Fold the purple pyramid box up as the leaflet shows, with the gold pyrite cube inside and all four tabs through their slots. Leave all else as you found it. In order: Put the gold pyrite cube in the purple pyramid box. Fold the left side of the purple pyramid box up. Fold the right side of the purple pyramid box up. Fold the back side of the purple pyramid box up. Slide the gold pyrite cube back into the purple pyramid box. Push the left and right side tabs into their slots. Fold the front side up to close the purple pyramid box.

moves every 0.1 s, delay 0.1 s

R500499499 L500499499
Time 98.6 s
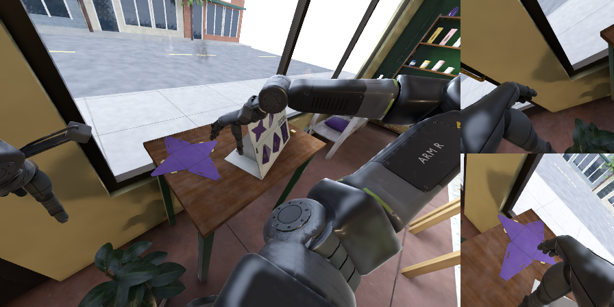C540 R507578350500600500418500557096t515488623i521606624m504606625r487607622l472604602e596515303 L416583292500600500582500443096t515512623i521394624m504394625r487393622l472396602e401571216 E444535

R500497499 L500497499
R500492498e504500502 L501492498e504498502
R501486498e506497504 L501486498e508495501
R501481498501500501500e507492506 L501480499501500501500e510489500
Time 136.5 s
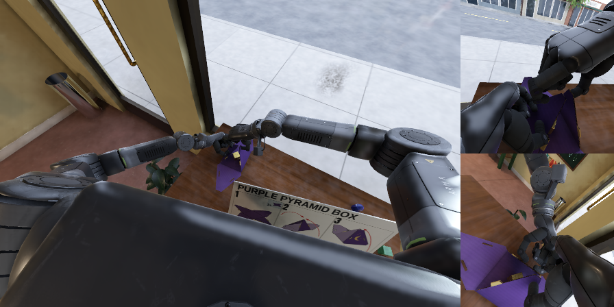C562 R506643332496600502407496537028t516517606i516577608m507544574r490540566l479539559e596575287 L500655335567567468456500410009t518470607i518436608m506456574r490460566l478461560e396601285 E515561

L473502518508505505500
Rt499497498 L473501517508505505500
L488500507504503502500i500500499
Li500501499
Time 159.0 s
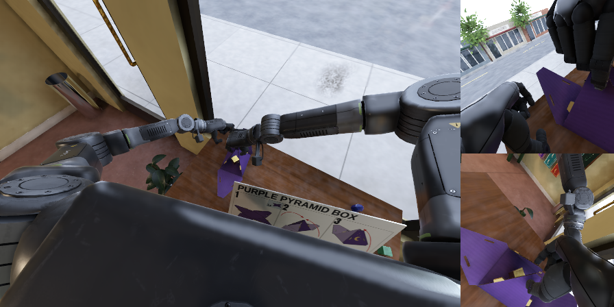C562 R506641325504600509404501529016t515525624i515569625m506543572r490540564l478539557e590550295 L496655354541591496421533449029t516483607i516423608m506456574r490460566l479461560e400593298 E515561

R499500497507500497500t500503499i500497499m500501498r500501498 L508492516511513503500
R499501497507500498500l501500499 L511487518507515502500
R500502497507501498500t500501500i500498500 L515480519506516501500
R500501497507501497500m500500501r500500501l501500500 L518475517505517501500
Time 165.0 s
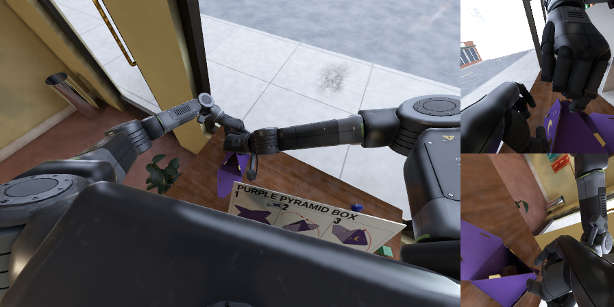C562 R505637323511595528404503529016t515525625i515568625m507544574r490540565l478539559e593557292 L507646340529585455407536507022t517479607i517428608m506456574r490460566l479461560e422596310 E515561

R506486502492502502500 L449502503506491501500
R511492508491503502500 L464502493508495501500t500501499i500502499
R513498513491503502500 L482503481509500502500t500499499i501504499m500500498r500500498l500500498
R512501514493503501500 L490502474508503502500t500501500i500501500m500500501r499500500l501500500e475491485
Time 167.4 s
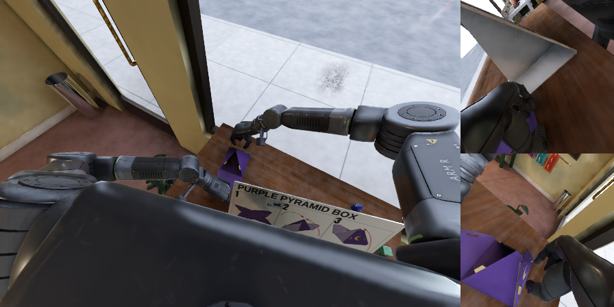C562 R510646337497600492407500537019t515523625i515570625m507544574r490540566l478539559e591563293 L489667283502600499407502537018t517476607i517430608m506456574r490460566l478461560e393598286 E515561

hold
hold
R501507499t500505500i500498500
R501514498i500495500e495508501
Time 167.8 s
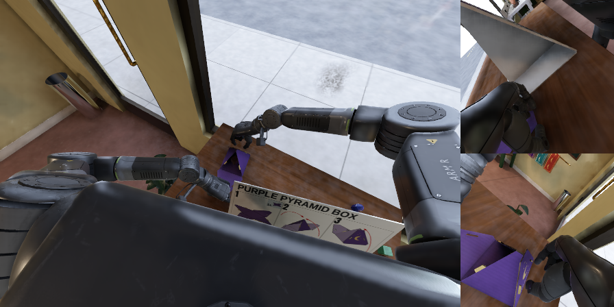C561 R510646337497600492407500537019t515523625i515570625m507544574r490540566l478539559e591563293 L489667283501600499407501537018t517476606i517430607m506456574r490460566l478461560e394598286 E515561

R500514498t500502500i500499500 L502501502500499500500t501500500
R500509499t500508498i500493498m500500499r500500499 L504501505
Rt500501500i500498500m499500500r500500501 L505501507
Rt500505499i500495499r499500500 L504500508i500500501
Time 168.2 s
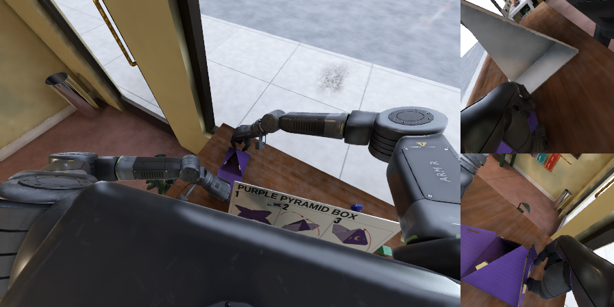C561 R510652337497600492407500537012t515528624i516567625m507544574r490540566l478539559e590567293 L490668284501600499407501537018t518476606i517430607m506456574r490460566l478461560e394598287 E515561

Rt501508498i501492498m500500498r500500498l501500498 L503500507
Rt500498500i499501500m500500501r500500501l501500501 Lt499500501
Rt500495501r500500501 L501500502
Rt500491502i499506502
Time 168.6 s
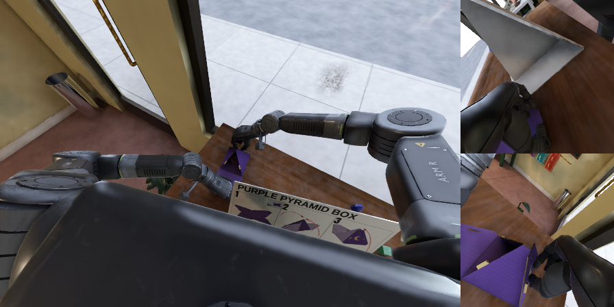C561 R510652337497600492407500537002t515535623i516560624m506543572r490540565l479539558e589567293 L491667286501600499407501537018t518476606i517430608m506456574r490460566l478461560e395598288 E515561

Rt501493501 L501498502t498500500
L501494502501500500500i499499501
L501491501t497500500
L501489501502500499500
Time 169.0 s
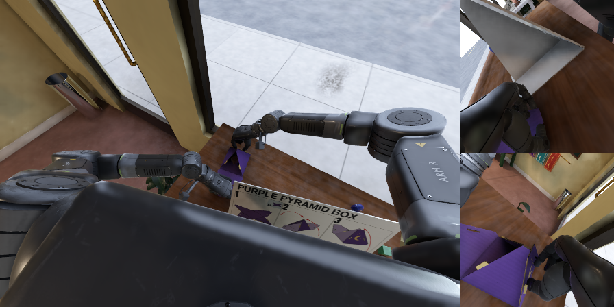C561 R510652337497600492407500537012t514527624i515565625m506543574r490540566l479539560e589567293 L491667286501600500407501537019t518477607i517430608m506456574r490460566l478461560e395598288 E515561

L501487501502500499500i500500499
Rt501499501 L502485502502500499500t498499499
L502483504503500499500
L503481506503500499500t499499499i500501499
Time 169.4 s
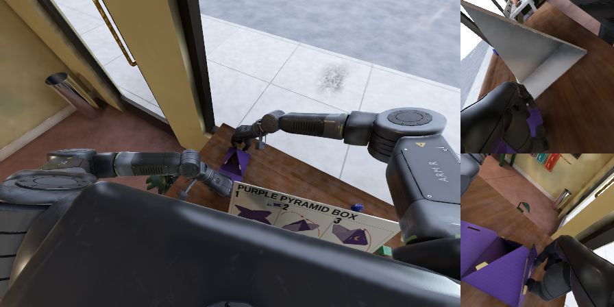C561 R510652337497600492407500537013t515526624i515565625m506543574r490540566l479539560e590567293 L491662287503600502407502537019t516477607i517429608m506456574r490460566l478461560e394596288 E515561

Rt502500500 L504478508503500499500
L505477511503500499500
L506478513504500499500i500502499
Rt502500500i500501500 L507479515504500499500t499498500
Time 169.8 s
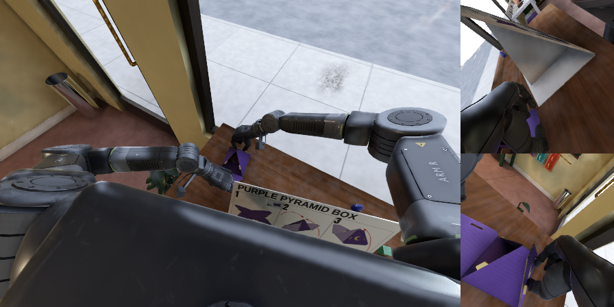C561 R510652337497600492407500537013t515527625i515566625m506543574r490540566l479539560e590567293 L492653291504600506407502537019t516477606i517429608m506456574r490460566l478461560e393594290 E515561

Rt502501500 L508481518504500499500
L509483519504500499500t500498500i500502500
L510486521504500498500
L510489522504500498500t501496499i501504499m500500498r500500498l501500498
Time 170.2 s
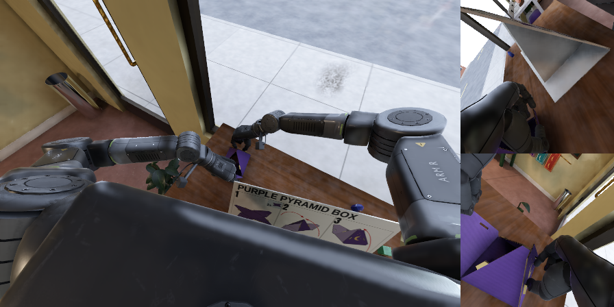C562 R510652337497600492407500537013t515527625i515566625m506543574r490540566l479539560e589567293 L495645299506599512407501537019t516477607i517429607m506456574r490460566l478461560e395592294 E515561

Rt502501500 L510493522506500498500t501495499i501504499m500500497r500500497
L509496522509500497500m500500497l501500497
L508499519509500497500t500497499m500500497r500500497l501500497
Rt501501500 L507501516507500497500m500500497r500500497
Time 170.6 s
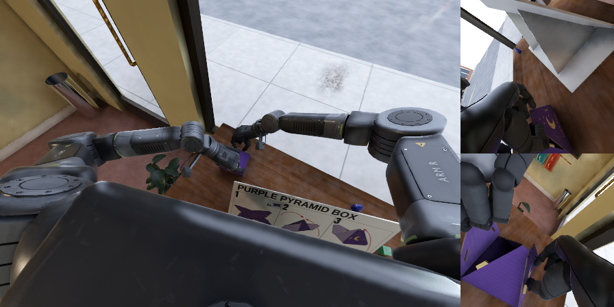C562 R510652337497600492407500537013t515527625i515566625m506543574r490540566l479539560e589567293 L499641309510597521407501537016t518474606i517430607m506456571r490460563l479461557e397592297 E515561

L505500508504500498500t499504501i499497501m500500504r500500502l500500502
Rt501502500 L502499502t499505501i499497501r500500502l500500502
Ri499500500 L500499499501500500500t499505501
Lt500502500m500500501r500500502l500500502
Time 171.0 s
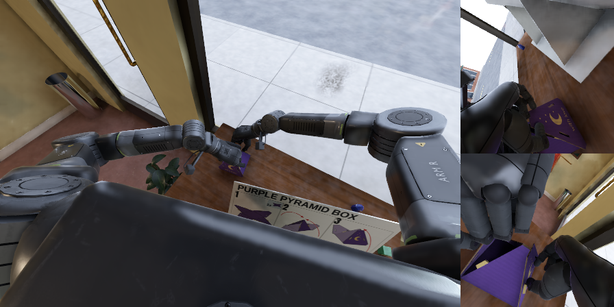C562 R510652337497600492407500537012t515527625i515566625m506543574r490540566l479539560e589567293 L501642314512595528407501537017t517475606i517431607m506457573r490460563l479461557e398593297 E515561

Lt500499500
Rt501501499 L501499499t500497500i500502500r500500502
R500500499500501500500i500499500 L503501504502501499500t501495500i501505500
L504502508504502499500
